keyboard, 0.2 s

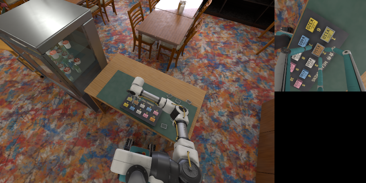R -10 1059 480, -5 100 -6, 50 8 86, 48, tips 0 -42 199, 21 12 200, -21 12 200. Base. Camera 1128, 0 88 48, 100 0 0

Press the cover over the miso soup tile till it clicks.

> a7 f3 s13 k1
